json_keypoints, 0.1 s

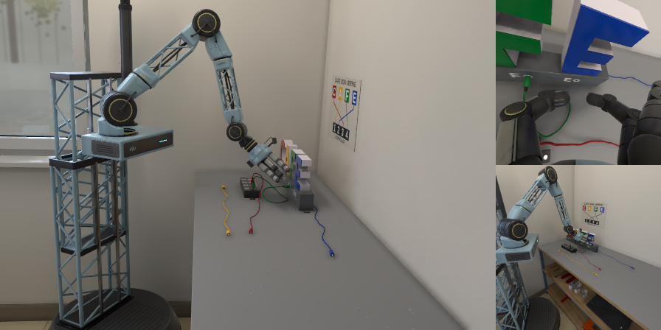R 667 322 114, 73 13 -67, 42 -86 29, 26, tips 0 -26 158, 30 125 157, 0 23 161, -30 124 157. Base. Camera 1334 -1477 630, -41 88 -24, 90 43 4
{"arm": {"points": [578.8, 305.4, 193.7, 657.1, 341.3, 107.1, 676.3, 301.8, 120.2], "thumb": [0.0, -25.6, 157.8], "index": [30.3, 124.8, 156.9], "middle": [0.0, 23.5, 160.5], "ring": [-30.3, 124.4, 156.9]}, "base": [0.0, 0.0, 0.000]}

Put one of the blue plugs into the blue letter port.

{"arm": {"points": [602.4, 263.3, 201.4, 684.4, 298.2, 117.8, 702.2, 257.9, 131.0], "thumb": [0.0, -25.7, 157.7], "index": [30.3, 124.9, 157.1], "middle": [0.0, 22.7, 160.3], "ring": [-30.3, 124.1, 157.2]}, "base": [0.1, 0.0, 0.000]}
